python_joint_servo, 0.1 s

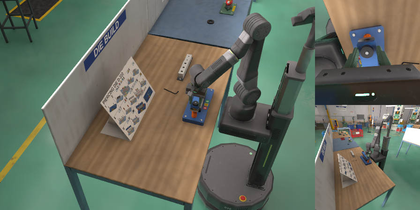R joints -39 11 116 0 53 133, 325 131 143, 0 -1 -100, 100 -7 0, 44. Torso joints 475. Base. Camera 82 1444 1493, 24 -65 -72, -95 -32 -2
arm.servo_j([-0.683, 0.198, 2.032, -0.001, 0.919, 2.327])
arm.gripper.move(0.044)
torso.move(0.475)
base.move(0.000, 0.000, 0.000)

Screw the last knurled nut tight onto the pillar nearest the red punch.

arm.servo_j([-0.682, 0.192, 2.031, 0.000, 0.925, 2.333])
